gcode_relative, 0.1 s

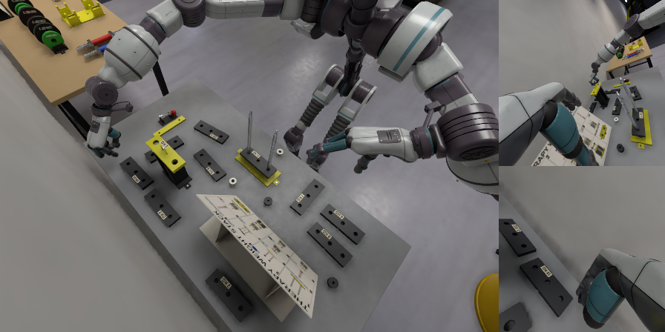R 986 -426 90, 0 -1 -100, 94 34 0, 0, tips 30 55 100, 26 59 154, 8 54 93. L 598 263 385, 18 -24 -95, -59 75 -30, 119, tips 21 14 152, 30 -130 154, 6 -130 154. Base. Camera 983 302 881, -38 -33 -87, -70 72 3

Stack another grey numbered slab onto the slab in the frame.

T1 G91 G1 X-3.6 Y5.2 Z-10.0
